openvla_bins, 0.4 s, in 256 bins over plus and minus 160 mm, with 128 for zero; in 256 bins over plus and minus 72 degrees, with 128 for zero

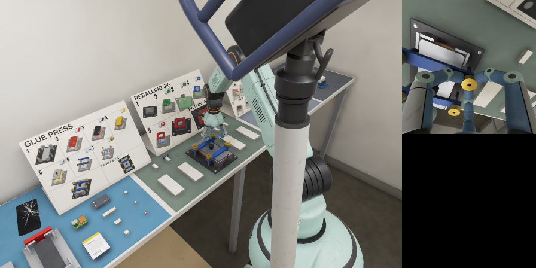R 59 18 1299, 2 80 59, 80 -36 47, 20, tips 0 -19 132, 16 9 132, -16 8 132. Base. Camera 839, -1 -80 -59

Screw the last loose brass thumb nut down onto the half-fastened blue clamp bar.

128 128 128 130 202 182 10 128 128 128 128 128 128 128 128 128 128 128 128
